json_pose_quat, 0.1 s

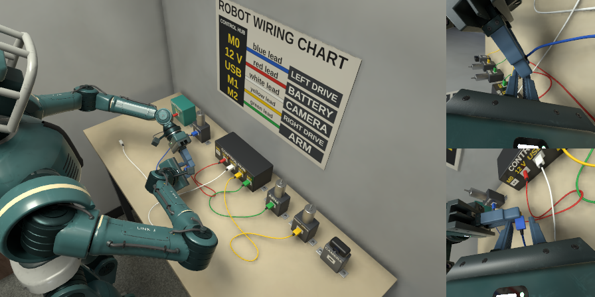R 476 -4 100, 71 41 -57, 1 -81 -58, 33. L 501 3 104, 0 -82 -58, 0 58 -82, 11. Base. Camera 130 -699 954, 43 57 -70, 80 -60 0
{"right": {"position": [0.476, -0.004, 0.100], "rotation": [0.284, -0.877, 0.116, -0.370], "gripper": 0.033}, "left": {"position": [0.501, 0.003, 0.104], "rotation": [0.002, 0.000, -0.888, 0.459], "gripper": 0.011}, "base": [0.000, 0.000, 0.000]}

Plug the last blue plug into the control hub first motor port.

{"right": {"gripper": 0.002}, "left": {"position": [0.501, 0.004, 0.104], "gripper": 0.000}}
